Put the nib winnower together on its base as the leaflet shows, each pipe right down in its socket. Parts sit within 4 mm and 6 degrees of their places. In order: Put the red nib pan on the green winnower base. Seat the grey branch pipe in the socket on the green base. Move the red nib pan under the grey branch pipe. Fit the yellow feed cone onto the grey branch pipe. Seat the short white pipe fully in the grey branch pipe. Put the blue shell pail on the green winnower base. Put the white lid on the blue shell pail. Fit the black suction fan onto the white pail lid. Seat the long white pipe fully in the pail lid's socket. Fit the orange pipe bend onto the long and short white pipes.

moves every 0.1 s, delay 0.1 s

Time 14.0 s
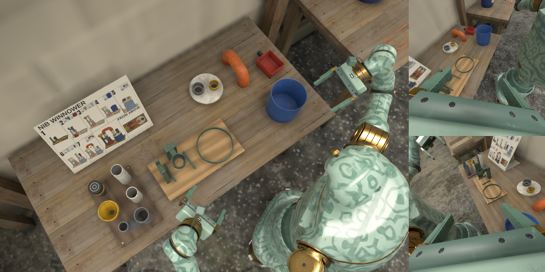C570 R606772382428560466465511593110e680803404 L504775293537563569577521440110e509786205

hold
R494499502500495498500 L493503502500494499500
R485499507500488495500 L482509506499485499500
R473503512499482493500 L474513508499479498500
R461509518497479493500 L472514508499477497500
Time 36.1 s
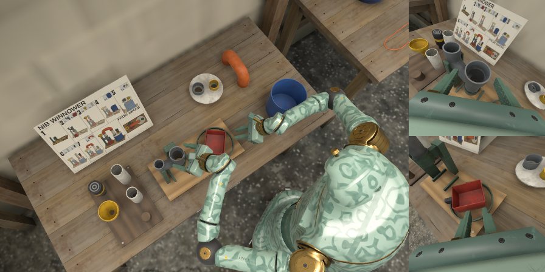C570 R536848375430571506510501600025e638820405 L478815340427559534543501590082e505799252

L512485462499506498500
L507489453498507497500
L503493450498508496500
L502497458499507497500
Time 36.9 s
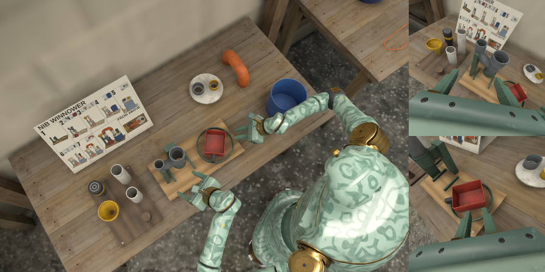C570 R536848375430571506510501600025e638820405 L484808312437564544558500582082e505794219

hold
hold
hold
B501505497
B502513493
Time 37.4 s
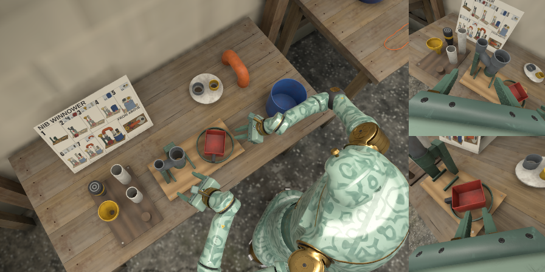C570 R536848375430571506510501600025e638820405 L484808311437564544558500582082e505793219

B504523489
B505531485
B506539480
B508546476
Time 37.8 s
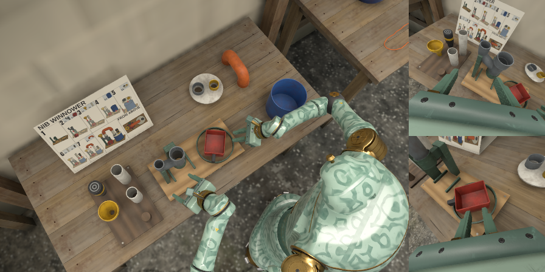C570 R533848370431571509514501599025e634820394 L478808309439564546561500580082e493793215

B510552474
B511557471
B511562469
B512565467
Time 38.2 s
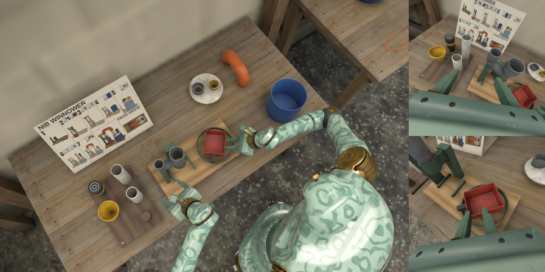C570 R524849361432571515522501598025e627820375 L464808304443564551567500574082e471793209

B512567466
B513568465
B513568465
B512567466
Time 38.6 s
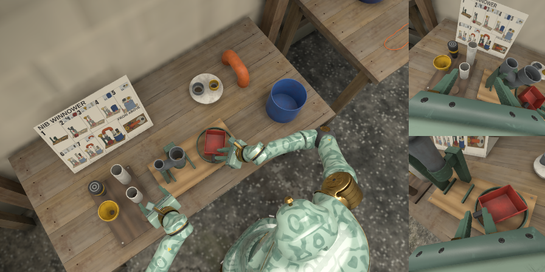C570 R513848349433571522532501595025e617820353 L447808299449564557574500567082e444793204

B511564468
B511560470
B511556472
B509550474
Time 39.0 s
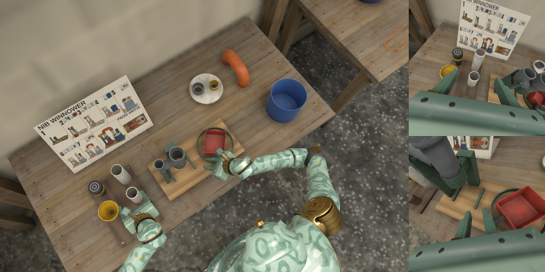C570 R501848340436571528541501591025e605820334 L431808296454564562581500559082e419793202

B507543478
B506536482
B505529486
B503520490
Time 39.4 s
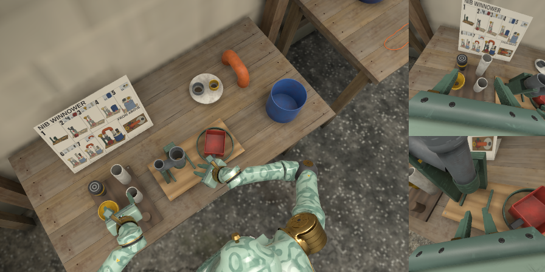C570 R493848335438571532546500589025e598820325 L421808295458564564584500554082e406793202

B502511494
hold
hold
hold
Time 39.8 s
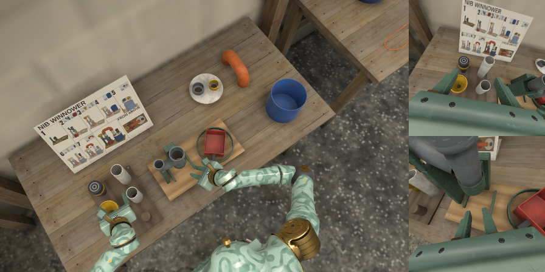C570 R491848334438571533548501588025e596821321 L417808296459564565585500553082e401793203

hold
R505501502500510500504 L495521493500499500509
R511503505500520500508 L491543487500499500518
R513504505501524501500 L488552483501499500500
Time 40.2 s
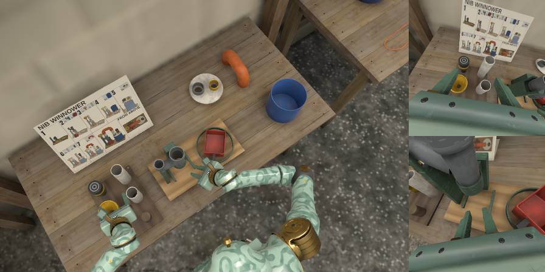C570 R492849334440571537553501585029e595821320 L417812295459564565585500553092e401795200

R514504505501525501505 L488552482501498500508
R515504506500526500500 L489551483
R515503506501526500504 L490547485500499500500
R515504505501526500500e481525476 L493534489
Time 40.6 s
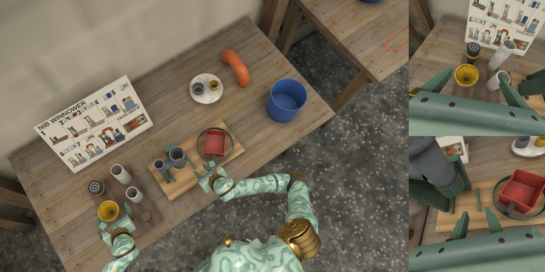C570 R498850336457571556580501561038e591829314 L411834287458564564584500555108e403802187

R516504504501526500504e479525472 L496520493500499500500
R517504504501526500500e478523470 L499509497
R516504504501526500503 L499503499
R516504503501525500500 L500501499
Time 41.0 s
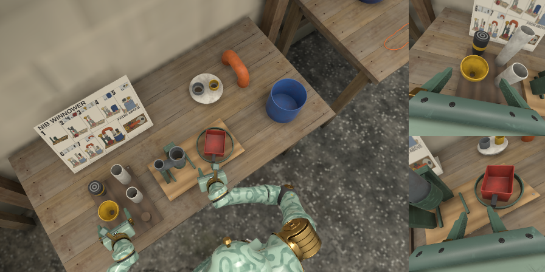C570 R505852339484569570597501522049e580841300 L409845284457564564583500556108e405804183

R515504502501522499500
R511503501501517499500
R506501501500511500500
R503500500500505500500
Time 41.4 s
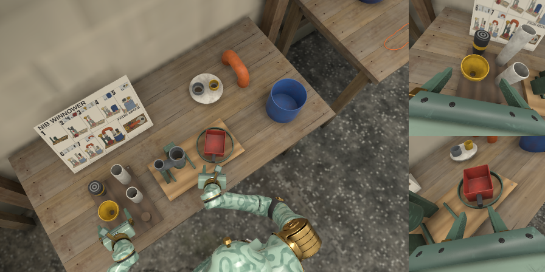C570 R510854339503568573600500495049e573846292 L409845284457564564583500556108e405804182

hold
R501500500 L500499500
hold
hold
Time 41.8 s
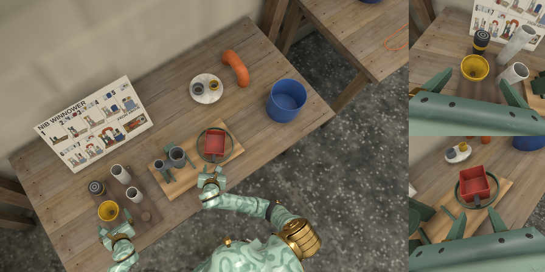C570 R511854340507568573600500491049e572846291 L409845284457564564583500556108e405804182

hold
R502507509
R503514519501500499500
R503517522
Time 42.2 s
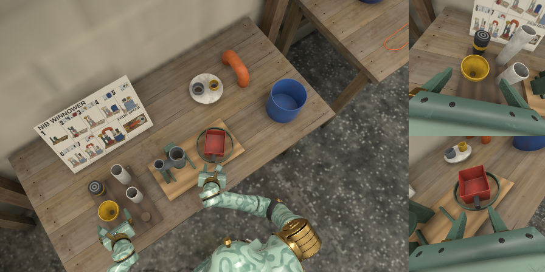C570 R511856342507568573600500491049e573846292 L409845284457564564583500556108e405804182

R503516520500500499500
R503515517
R502513515500500500487
R501510511
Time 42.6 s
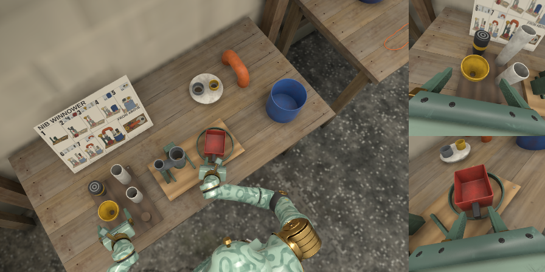C570 R513864352508567573600498491036e578841301 L409845284457564564583500556108e405804182

R501506506
R501502503
hold
hold
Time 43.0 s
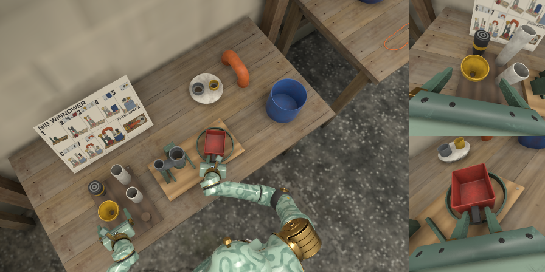C570 R513866354508568573600498491036e578841302 L409845284457564564583500556108e405804182

R500500499500499500465
hold
hold
R500499500
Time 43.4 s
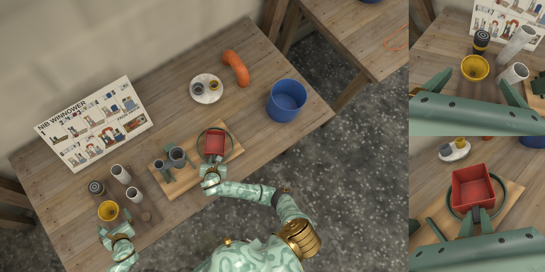C570 R513866354507568573600498492016e579840302 L409845284457564564583500556108e405804182

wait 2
R500488497 L494507507
R499478492500498500500 L488516515499500500500
R496480480500492500500 L487519517
R494488467500486500500 L488517516
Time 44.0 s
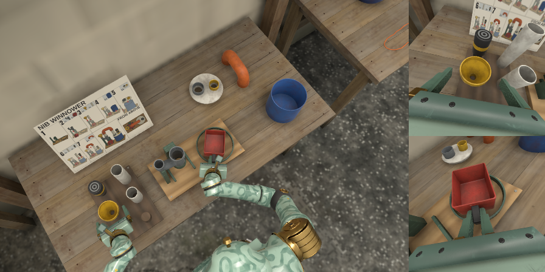C570 R512859349503568573600498497016e579841301 L405851289457565563583500556108e406807186

R489495456501481501500e516500498 L489514514
R482499452501478501500 L491512512500500500496
R475503454500475500500 L494509509
R469504459499474500500 L496506506500500501465
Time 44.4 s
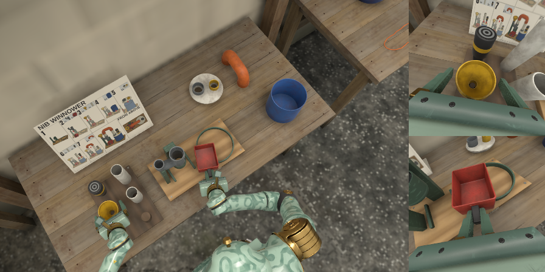C570 R506858332483568572597499524016e583842300 L401856294457565563583500556104e406809190

R467505471499476501500 L498503503
R468505484500480501500
R475505495500487501500
R483504502500493500500
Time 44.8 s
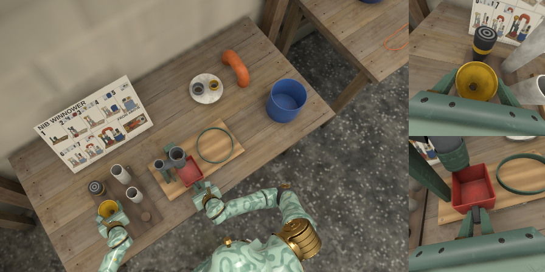C570 R491861322460568561584500555016e581837307 L401857295457564563583501556084e407810192

R490503504500497500500
R495501504
hold
hold
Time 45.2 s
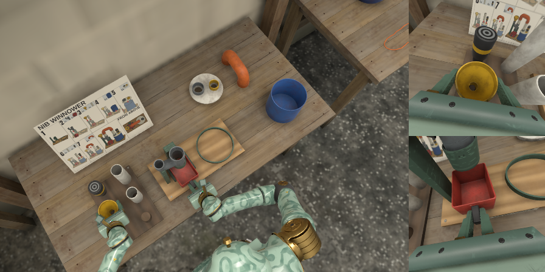C570 R489862323458568560582500557016e580836308 L401857295457564563583501556084e407810192

hold
R498501504
R495502509
R494503511
R494503510
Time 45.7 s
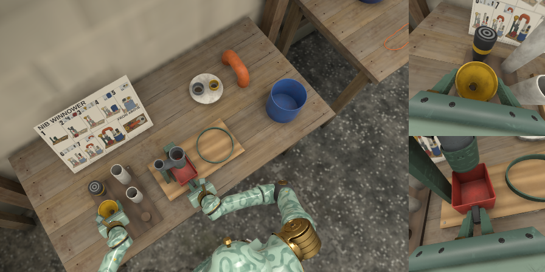C570 R488863325459568560582500557016e579836309 L401857295457564563583501556084e407810192

R495504508501500499500
R496505507
R497505505
R497505503
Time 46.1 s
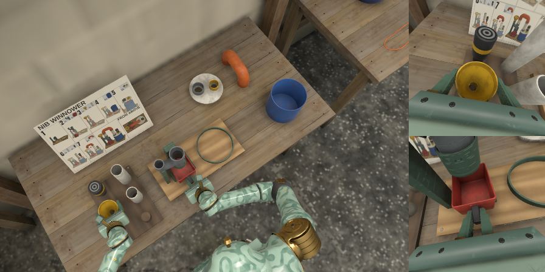C570 R485865329459568561582498557016e577835311 L401857295457564563583501556084e407810192

R498504502
R499502501
hold
hold
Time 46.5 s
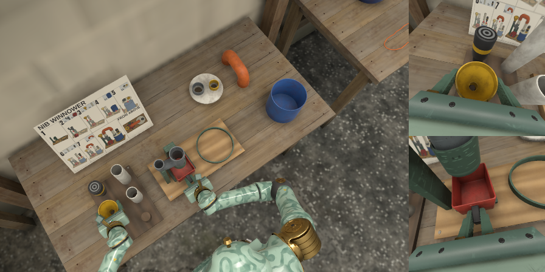C570 R485866330459568561582498557016e577835311 L401857295457564563583501556084e407810192

R500500500
hold
hold
hold
R500500500500500500522
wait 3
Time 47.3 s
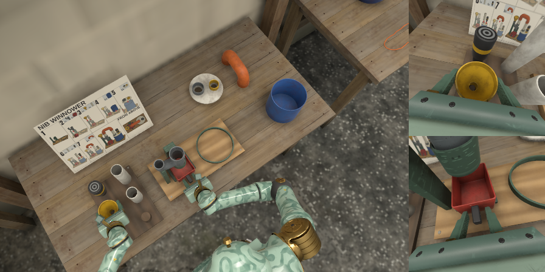C570 R485866330459568561582498557038e577835311 L401857295457564563583501556084e407810192

R502496497 L500497500
R508488489 L500485500
R513481484 L501472500
R516475486 L502465499
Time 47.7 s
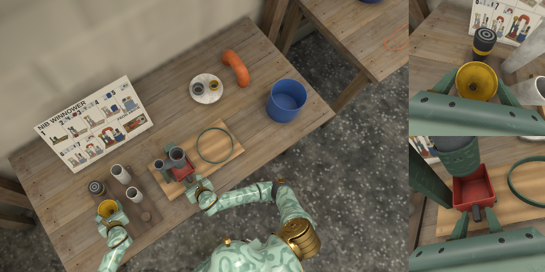C570 R487863327459568561582499557038e579836310 L400853296457565563583501556084e406808192

R518471496 L504463502500501500500
R520467513500501501500 L510460506500503500500
R522464527501501501500 L516455511500504500500
R524464537501501501500 L522452515500504500500
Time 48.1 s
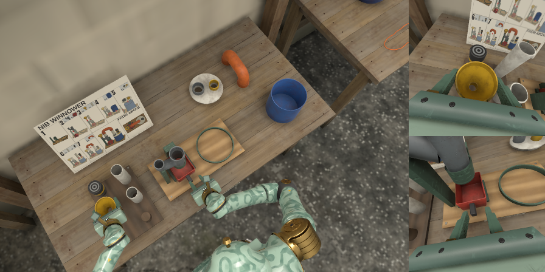C570 R495850328459568561583499556038e585832313 L403836297458564564584501554084e403802195

R526466544501502501500 L526452517500505500500
R527471547501502501500 L530452519500506500500
R528476548502502502500 L532452521500507500500
R528482547 L533453522500507500500
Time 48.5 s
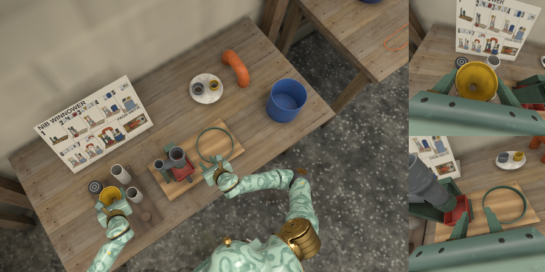C570 R506836348459566563584500555038e599819321 L415815305464565567588501547084e403796208

R525488541501501501500 L535455523501507499500
R517493529501501501500 L537458525501508499500
R510497517 L539462526500509500500
L541465527500509500500
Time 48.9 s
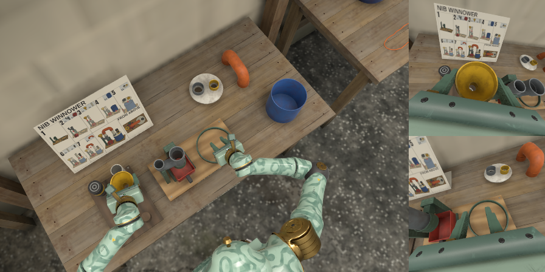C570 R515832363459565564585500553038e608811322 L430796316472565571593500536084e406786226

R501500502 L544470528501509500500
R500500500 L545476529501509500500
L541486527501509500500
L532497521501507500500
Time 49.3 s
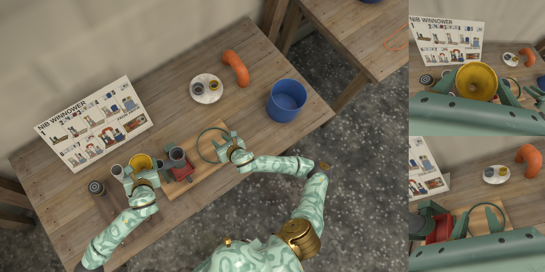C570 R516832364459565564585500553038e608810322 L447786327481565574597500525084e413780239

L521506514501505500500
R500499499 L511511507
L505511502
L502508500
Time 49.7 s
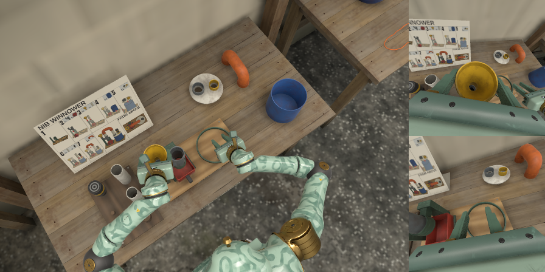C570 R516832364459565564585500553038e608810322 L457788334486564576598500517084e419781245

L500504500
hold
hold
L500500499
